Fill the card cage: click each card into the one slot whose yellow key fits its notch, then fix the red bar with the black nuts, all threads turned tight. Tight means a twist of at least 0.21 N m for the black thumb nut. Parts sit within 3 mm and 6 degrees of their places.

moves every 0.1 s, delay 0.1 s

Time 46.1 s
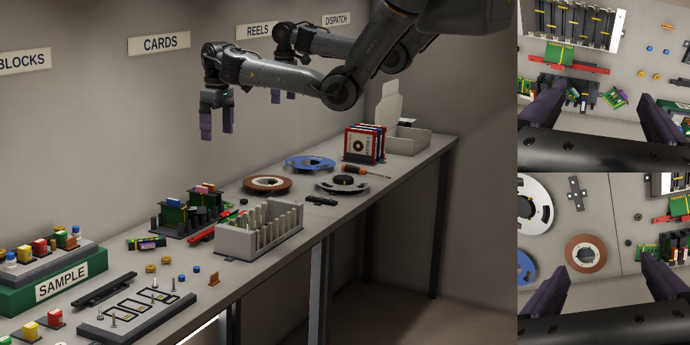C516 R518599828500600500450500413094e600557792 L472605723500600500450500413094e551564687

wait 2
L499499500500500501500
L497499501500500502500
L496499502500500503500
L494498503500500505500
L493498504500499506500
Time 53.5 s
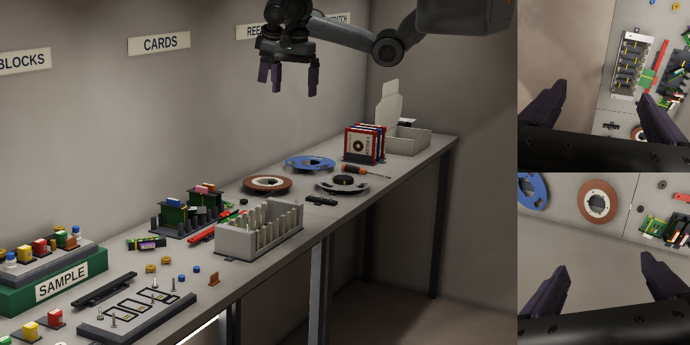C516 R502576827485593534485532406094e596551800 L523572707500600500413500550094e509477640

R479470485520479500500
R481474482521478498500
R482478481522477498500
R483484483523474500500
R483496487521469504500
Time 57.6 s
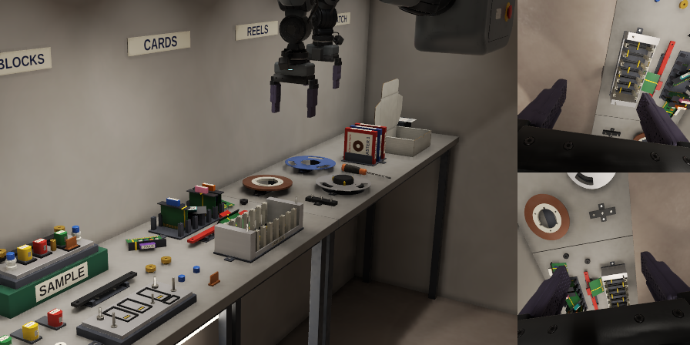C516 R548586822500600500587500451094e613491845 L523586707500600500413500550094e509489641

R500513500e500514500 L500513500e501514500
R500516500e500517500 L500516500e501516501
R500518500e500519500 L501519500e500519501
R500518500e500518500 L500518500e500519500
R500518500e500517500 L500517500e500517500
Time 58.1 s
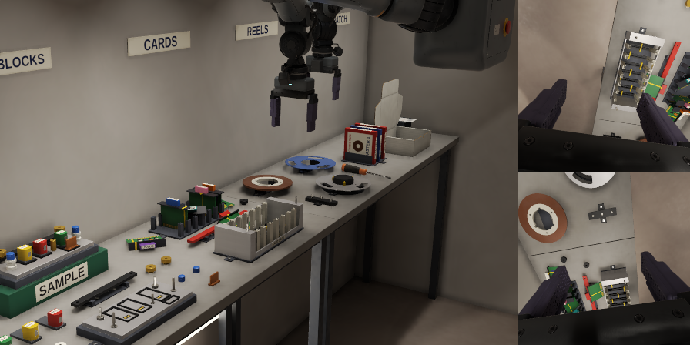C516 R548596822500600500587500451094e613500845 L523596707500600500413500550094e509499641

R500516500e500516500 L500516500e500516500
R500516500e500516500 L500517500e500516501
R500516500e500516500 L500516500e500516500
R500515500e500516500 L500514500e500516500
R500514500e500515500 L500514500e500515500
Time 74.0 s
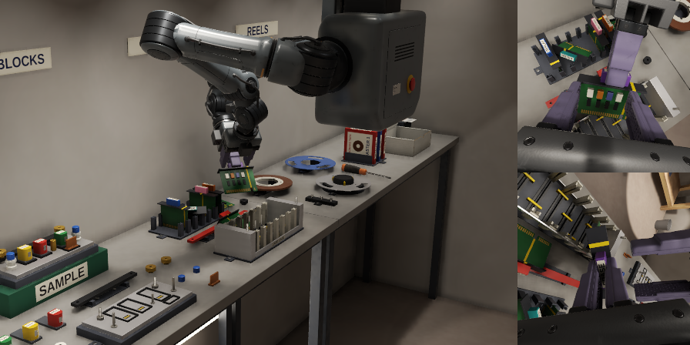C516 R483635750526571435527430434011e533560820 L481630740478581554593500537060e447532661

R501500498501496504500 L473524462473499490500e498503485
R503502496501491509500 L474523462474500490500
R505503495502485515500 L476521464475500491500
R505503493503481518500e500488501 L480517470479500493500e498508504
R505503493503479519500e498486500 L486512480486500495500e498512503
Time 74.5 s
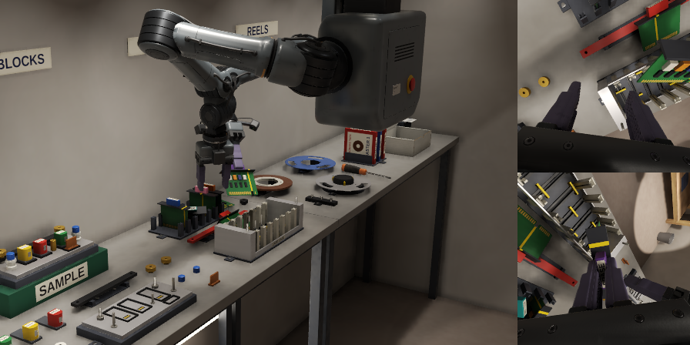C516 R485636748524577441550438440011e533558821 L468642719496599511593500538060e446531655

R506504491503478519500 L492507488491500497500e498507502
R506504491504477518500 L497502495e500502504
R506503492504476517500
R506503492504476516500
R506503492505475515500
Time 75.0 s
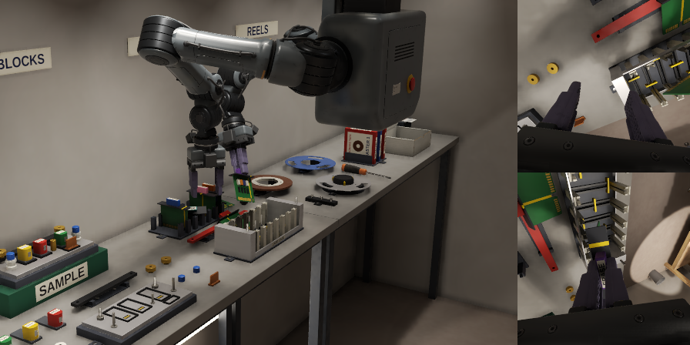C516 R488638743518588455589466469011e531551819 L465644715500600500593500538060e446534656

R506504492505475514500
R506503492505475514500
R506503492505474513500
R506503492506473511500e487484485
R505503492507473510500e486484483
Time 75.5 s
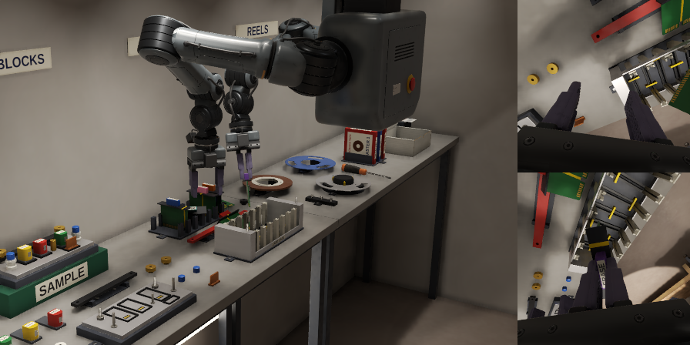C516 R492640739512594469599491510011e526545814 L465644715500600500593500538060e446534656

R505502492507473510500e487486482
R506503493507473509500e488487482
R506502492507473508500e487487478
R506502492508473507500e486488475
R506504492508472506500e486488473
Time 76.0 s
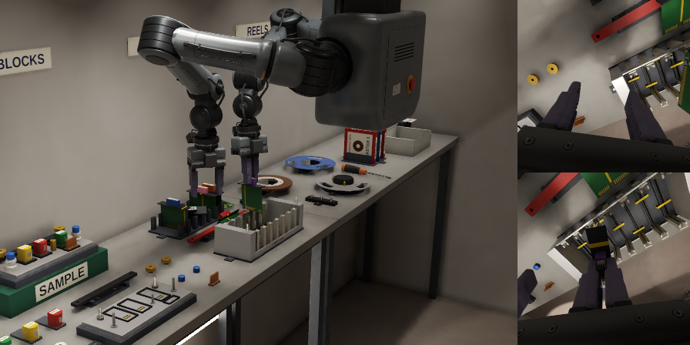C516 R495641735505599489577504563011e519537803 L465644715500600500593500538060e446534656

R506506493508472505500
R505507494507478503500
R502508496
R501506498501498500500
hold
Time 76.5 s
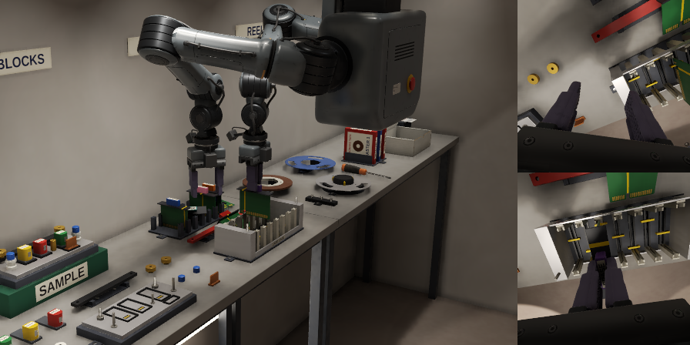C516 R498645732500600501550499587011e513534791 L465644715500600500593500538060e446534656

R500500500
hold
hold
R500502500
R500505499499500500500
R500510499498500501500
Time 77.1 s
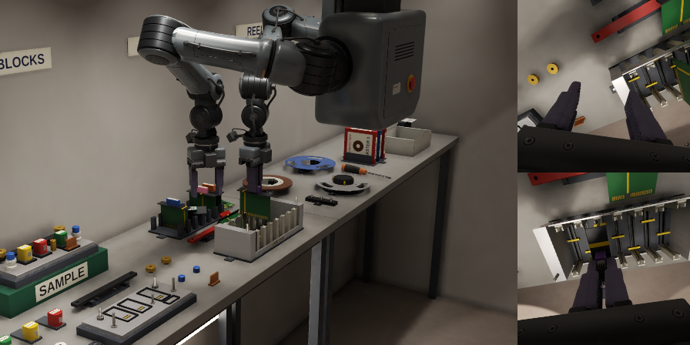C516 R498646732500600501550499587011e513535790 L465644715500600500593500538060e446534656

R500514500
R500519500
R499522499
R500524500
R500524500
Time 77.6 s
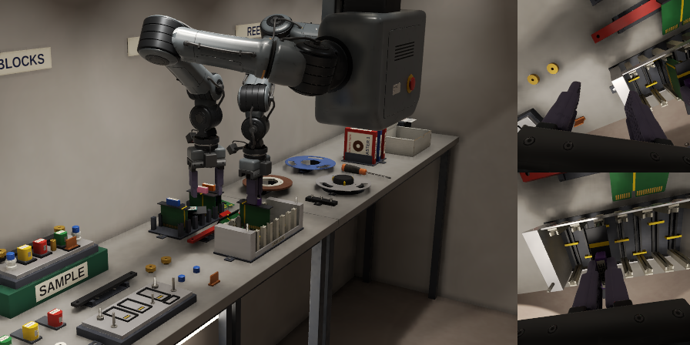C516 R497656731500600499550501587011e512542790 L465644715500600500593500538060e446534656

R500522500
R500519500
R500516500e499510497
R500513500e499508497
R500514500e499509497
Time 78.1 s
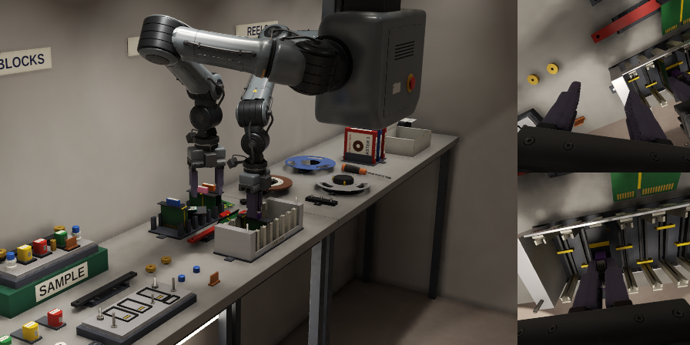C516 R498665731500600499550501587011e511549788 L465644715500600500593500538060e446534656

R500516500e499510497
R500517500
hold
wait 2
R500508499
R500503499
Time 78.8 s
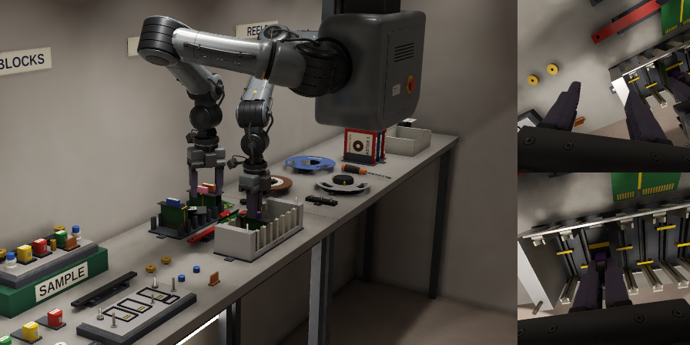C516 R498666731500600499549501587011e511549788 L465644715500600500593500538060e446535656

R500500499
R500498499
hold
hold
R500498499499501501513
hold
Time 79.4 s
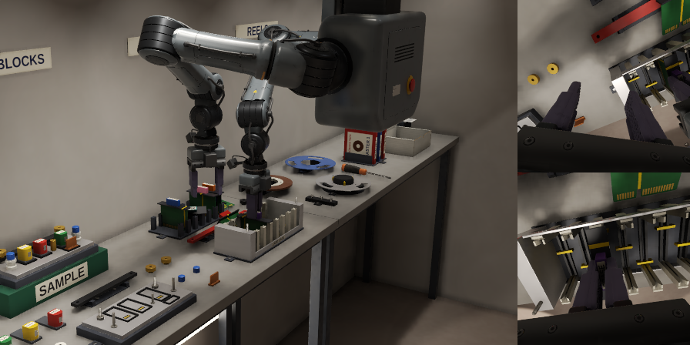C516 R498666731500600499550501587011e511549788 L465644715500600500593500538060e446535656

hold
hold
R500498500
R499500501500500500500
R499499501 L499501501500499500463
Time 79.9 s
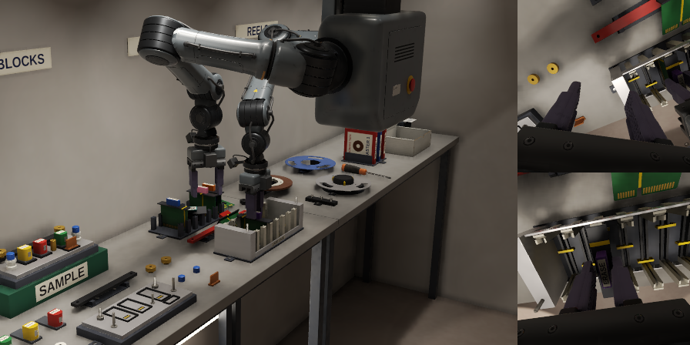C516 R498665731499600499550502587024e511549788 L465644715500600500593500538060e446534656

R500493500 L495502506500497500500
R501486502 L491504514500494500500
R504480513 L484506525500489500500
R508478525 L478508534500485500500
R511482536e517479530 L475509540501482499500
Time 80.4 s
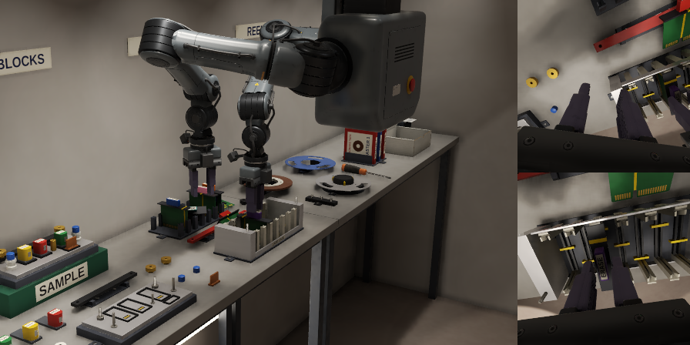C516 R498659733499600499550502587024e512544792 L461646721500600499588500547030e446537661

R513486542 L474510541501481499500
R513488544 L473511541500481500500
R514489545 L473511541500482500500
R514489545e533491536 L474510539501482500500
R514488544501500499500e536496536 L476508536501483500500
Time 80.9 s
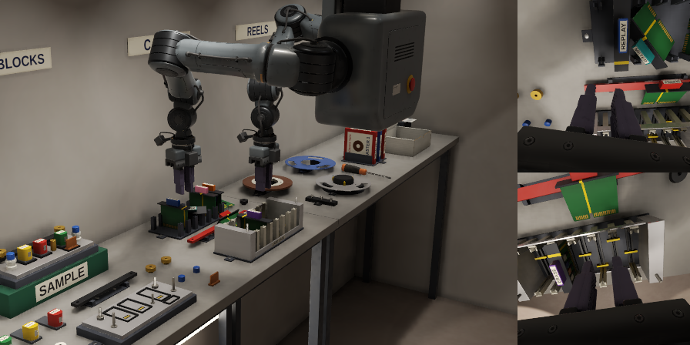C516 R504651756499600499550502587024e525535811 L445652743502600500567499574023e449545679

R513489542e539502536 L482506527500488500500
R512490540e539503531 L488504518500492501500
R510493530e530500521 L494503508500496501500
R506495519 L498501502
R502498508
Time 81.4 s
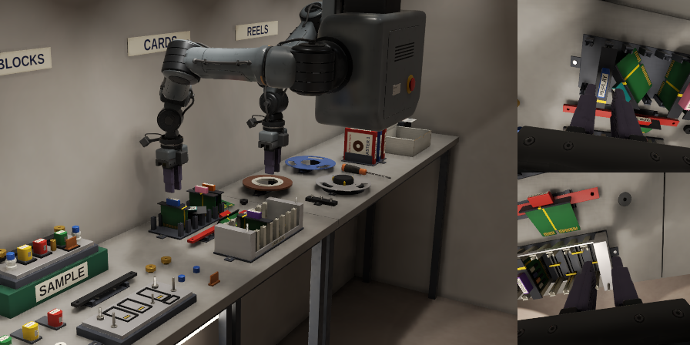C516 R511645778500600499550501587024e545534829 L437655756502600501550499587023e454551692

R500500502
hold
R500500500
hold
L500504500
L499509500
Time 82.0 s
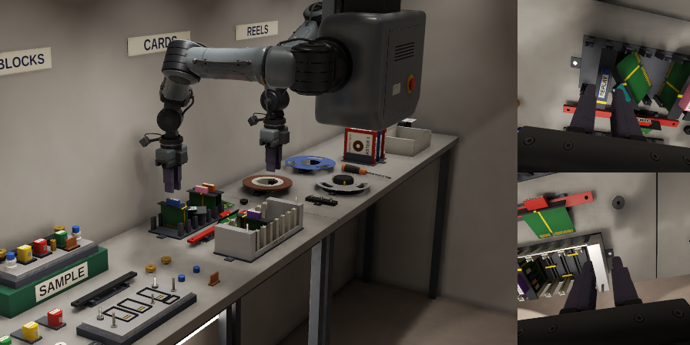C516 R511645781500600499550500587024e547533831 L436655755501600501550499587023e454551692

L500515500501499499500
L500518500
L500518500
L500515501
L500510500
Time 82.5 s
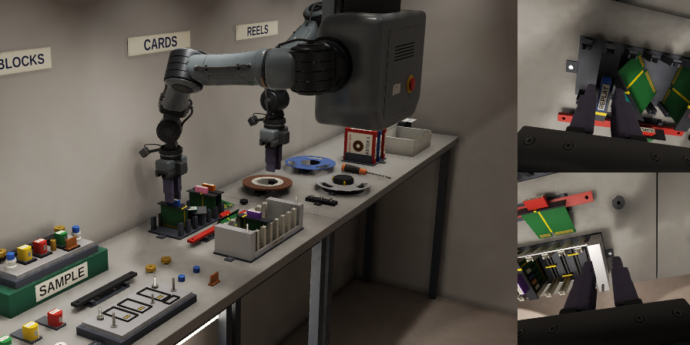C516 R511645781500600500550500587024e547533831 L436663756502600502549497587023e455556693

L500505500
L500502500
hold
L500500500500500500477
hold
hold
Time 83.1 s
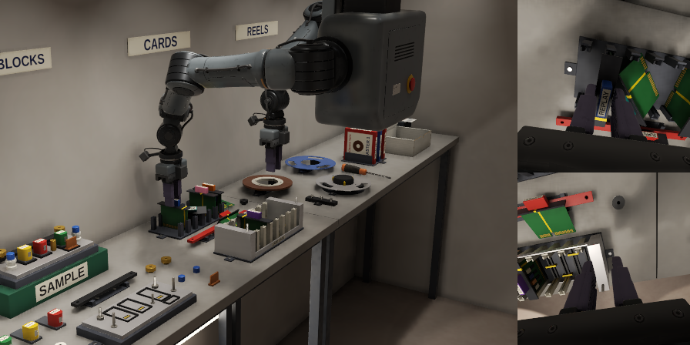C516 R511645781500600499550500587024e547533831 L436666756502600502549498587023e456558694

hold
hold
hold
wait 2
L500497500
L500494500
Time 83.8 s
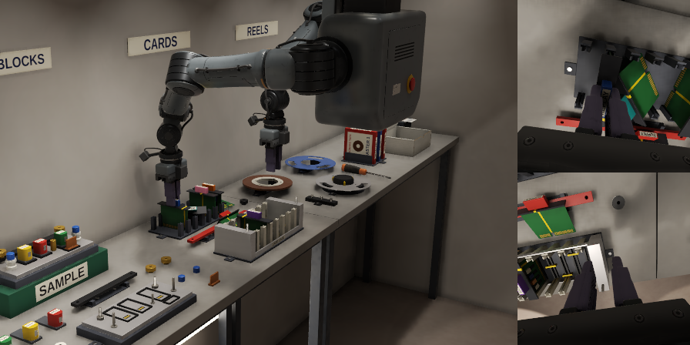C516 R511645781500600499550500587024e547533831 L436665756502600502549498587011e456558694

L500486500
L500477500
L503467500e495475493
L509461501500500500500
L524465503
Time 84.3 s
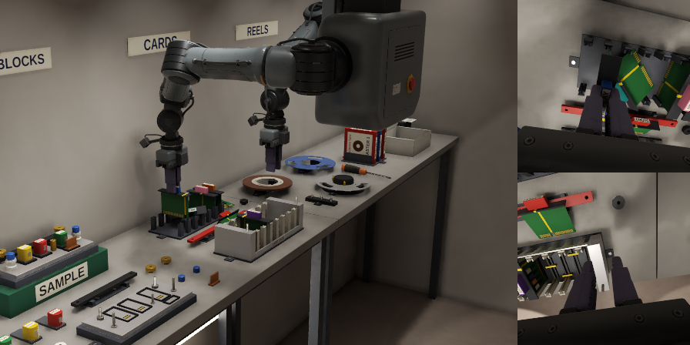C516 R511644781500600499550501587024e547533831 L437653756502600502549497587011e454551691

L538475504
L548486502
R499500500 L551494499499500501500
R493501501 L552498495
R485503502 L552499492
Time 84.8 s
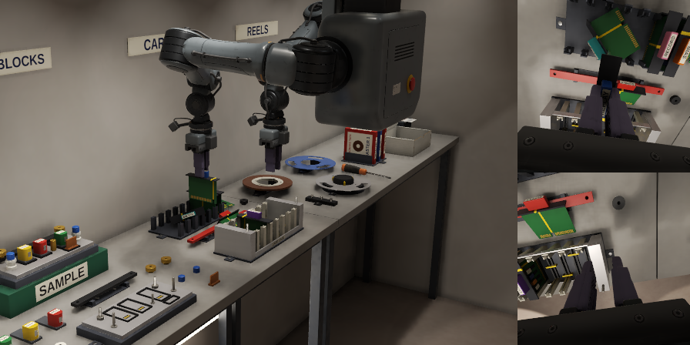C516 R510645781500600499550500587024e546533830 L461643757500600501549499587011e453543689

R473505504 L551499489e502499504
R463506506 L550500487
R457507507 L550499487
R455508506 L550499486499500500500
R454507507 L549499486e511502517
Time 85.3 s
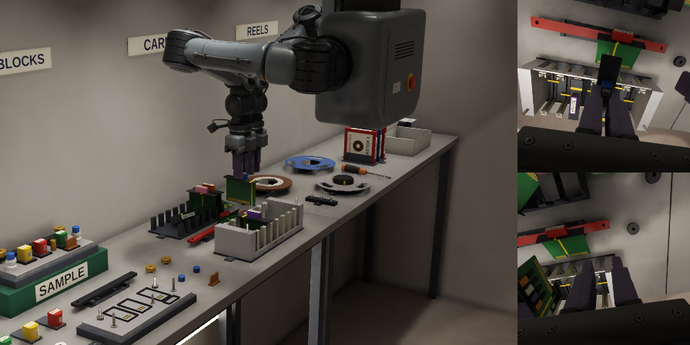C516 R492648783500600499550500587024e538536825 L489643751500600501549499587011e454544692

R455507507 L544501488e514492520
R455507507 L530505492500501500500e510493515
R454507507 L515509496e506501509
R456508507 L505507498
R460507506
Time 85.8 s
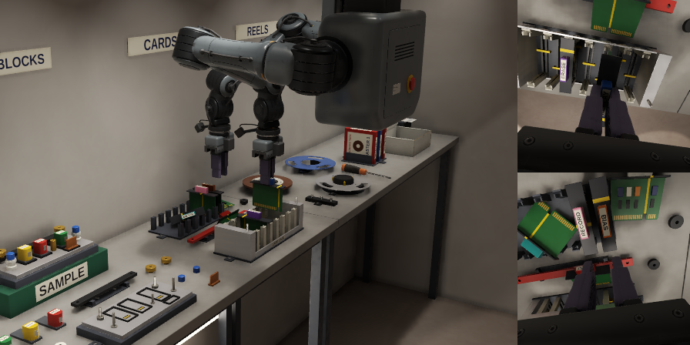C516 R467652786501600499550500587024e525542813 L507645747500600500550500587011e459544701

R470505505 L500500500
R480503503
R491501502
R497500501
R500500501500499501500
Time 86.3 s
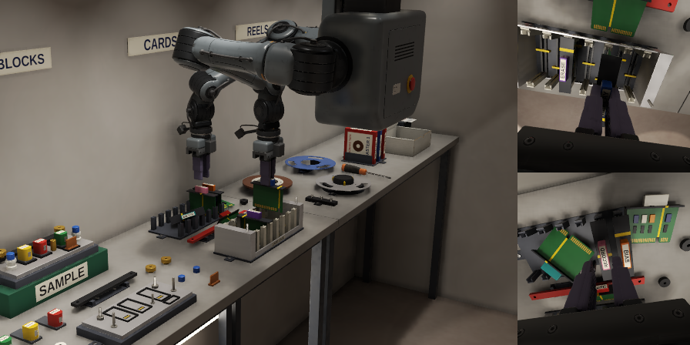C516 R455654787500600499550500587024e518547802 L507645747500600500550500587011e460544701

hold
hold
L499502500
L499505501
L499510501499499500500
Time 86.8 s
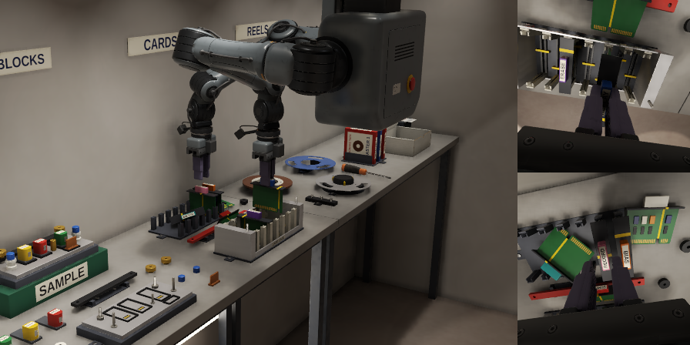C516 R455654787499600499549501587024e518547803 L506646747500600500550500587011e459544701

L499514500
L500518500
L499522500500500500500
L499525500
L499525500
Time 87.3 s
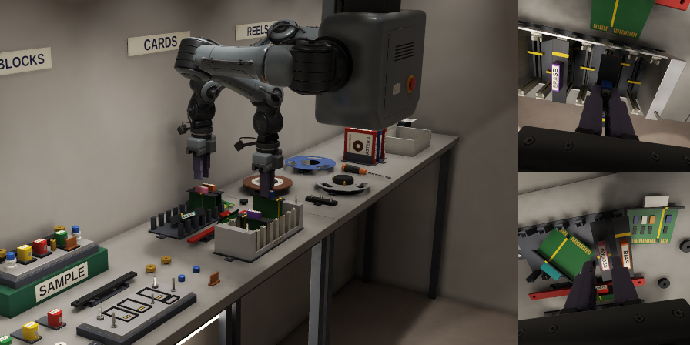C516 R455654787499600499549501587024e518547803 L506656747500600499549501587011e460550702

L500523500
L500520500
L500516500
L500513500
L499514500
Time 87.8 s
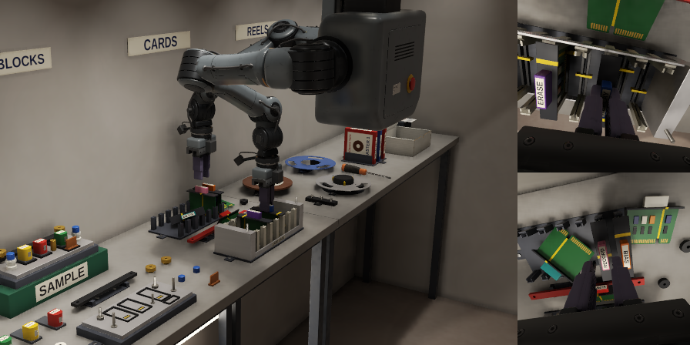C516 R455654787499600499549501587024e518547803 L506666747500600499549501587011e462558703

L499516500
hold
hold
hold
L499508499
L499502500
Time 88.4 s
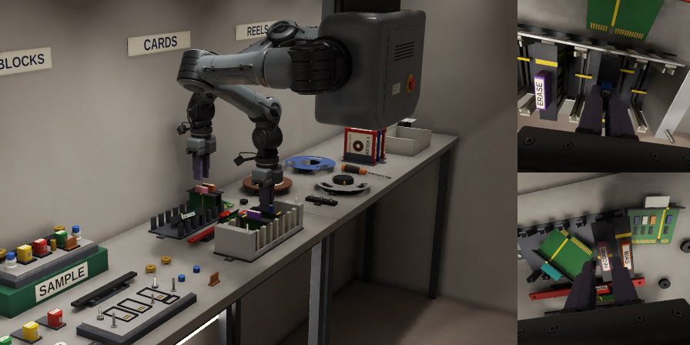C516 R454654787499600499549501587024e518547803 L506666747501600499550500587011e462558703

L499500500
L499498500
hold
hold
R499505500500501500500 L499498500500500500513
R499510500
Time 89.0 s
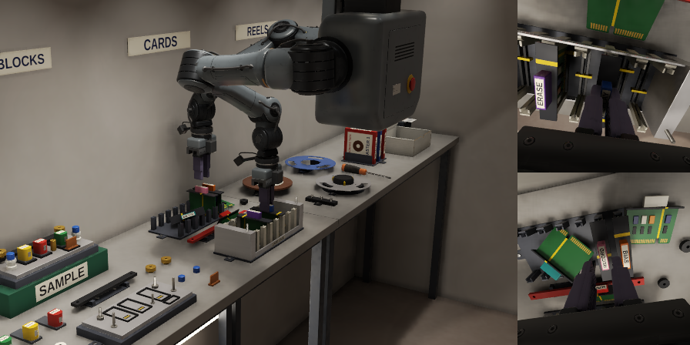C516 R455654787499600499549501587024e518547803 L506666747501600499550500587011e462558703

R500516500
R499519500499500500500 L500498500
R500519500
R500516500e500515498
R500511500 Le501497502
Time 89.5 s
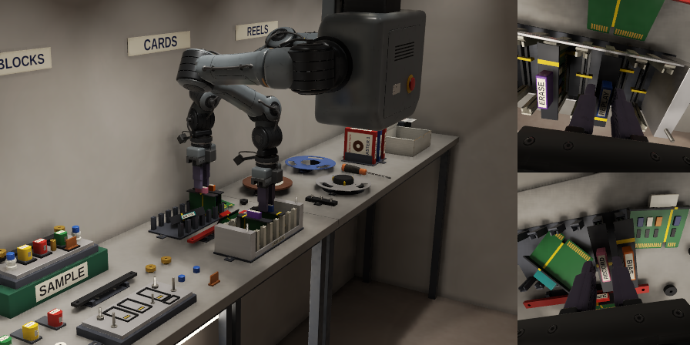C516 R455661787500600498550502587024e517553801 L506665747501600499550500587024e461558703

R500506500
hold
hold
R500500499500501500476
hold
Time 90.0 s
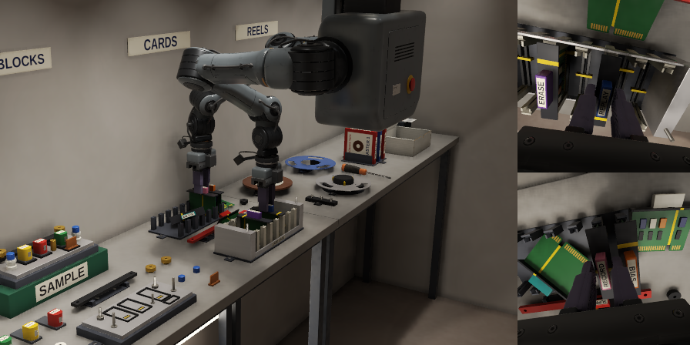C516 R455666787500600498550502587024e517556801 L506665747501600499550500587024e462557703

R500500500
hold
hold
hold
hold
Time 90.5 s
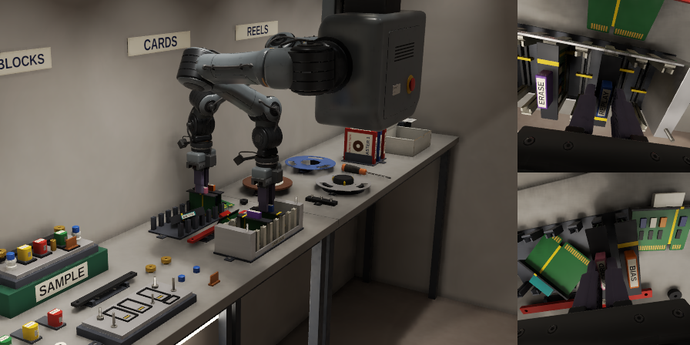C516 R455665787500600498550502586011e517556801 L506665747501600499550500587024e462557703

hold
R500498500 L500493500
R500495500 L498485499
R500487500 L491480492
R500479500 L482478483
R500469500 L473481475
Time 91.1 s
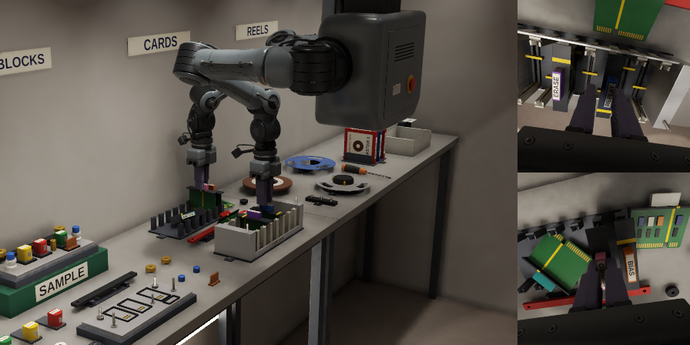C516 R455661787499600498550502586011e517554802 L504658745501600499550500587024e460553701

R501462498 L469485470
R507458493 L467488468
R514459486 L467488467500500501500e483483459
R522469477500499500500 L467488467e485482456
R528481469 L467488468e489485456
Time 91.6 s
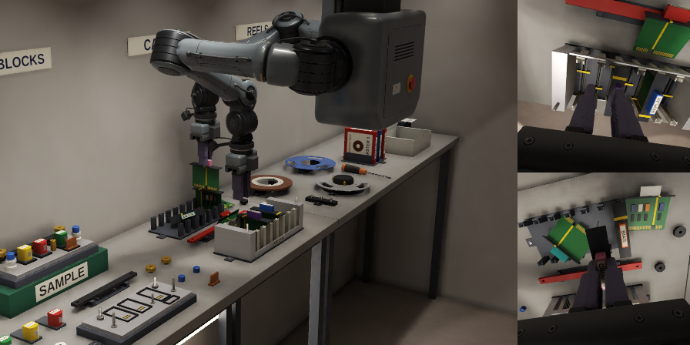C516 R459640783499600499550502586011e522540808 L487650727500600500550500587024e449544680

R533492465500500499500 L469489469e491487455
R533497464 L472489472
R533499464500500499500 L478492479
R534501464 L486495487
R534500464e496499494 L494498494
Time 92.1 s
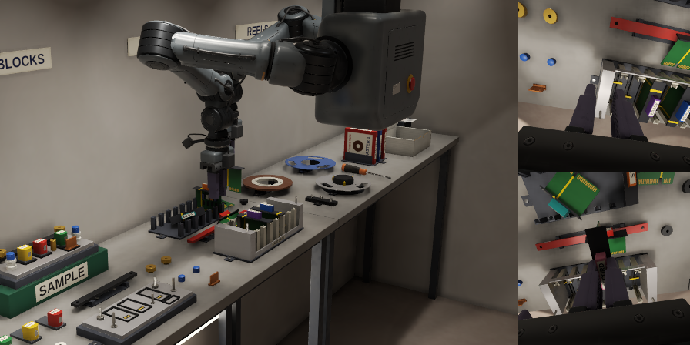C516 R478637764500600499550501587011e525536812 L472644712500600500549500587024e445537656

R534500464501500500500
R534500464
R533502465
R529509469500499499500
R523516474
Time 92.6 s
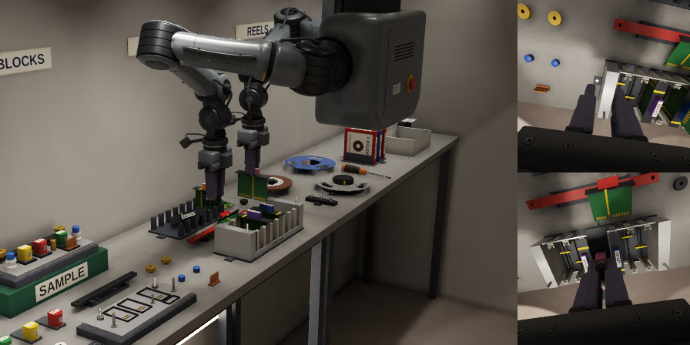C516 R497638745499600500550500587011e522537808 L471644711500600500549500587024e445537654

R514519485
R505517495
R500510500
hold
hold
